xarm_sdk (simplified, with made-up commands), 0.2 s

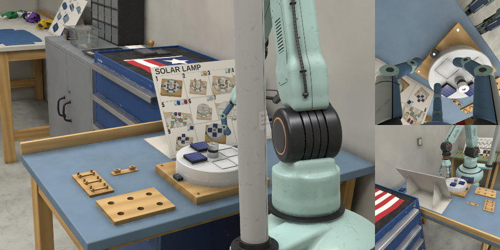R 325 -177 130, 0 0 -100, -10 100 1, 71, tips 0 -44 147, 38 22 147, -38 22 146. Base. Camera -664 844 655, 73 -60 -34, -62 -78 4
arm.set_servo_cartesian([325.2, -177.3, 130.3, 179.7, -0.2, -174.5])
arm.set_gripper_position(426)
arm.move_thumb(0.0, -44.1, 146.8)
arm.move_index(37.6, 21.6, 146.7)
arm.move_middle(-37.7, 21.8, 146.5)
base.move(0.0, 0.0, 0.0)

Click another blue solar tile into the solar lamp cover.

arm.set_servo_cartesian([325.5, -178.4, 129.9, 179.6, -0.2, -174.5])
arm.set_gripper_position(428)
arm.move_thumb(0.0, -44.4, 147.0)
arm.move_index(38.2, 22.0, 146.9)
arm.move_middle(-37.9, 22.5, 147.0)
base.move(1.0, -10.7, 0.0)
